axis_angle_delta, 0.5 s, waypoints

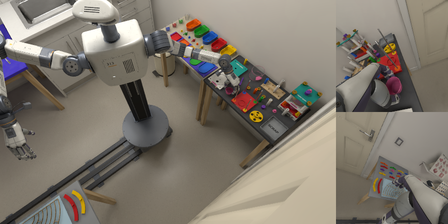R 390 -487 405, 0 0 -100, 100 0 0, 96, tips 15 -12 123, 21 106 124, 4 106 125, -13 107 122, -28 104 102. L 224 648 43, 7 -11 -99, -85 -53 0, 42, tips 15 -19 124, 24 -76 125, 6 -75 125, -10 -40 64, -21 -39 57. Base. Camera 891 60 1276, -46 9 -88, 30 95 -6

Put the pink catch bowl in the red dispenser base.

right position: 0.0 0.0 0.0
left position: 0.0 0.0 10.0; gripper: 2.7; thumb: 0.1 -1.2 -0.2; index: -0.1 0.8 -0.1; middle: 0.0 0.7 -0.2; ring: 0.0 0.0 -0.5; little: 0.1 0.0 -0.3
base: 0.0 0.0 0.0
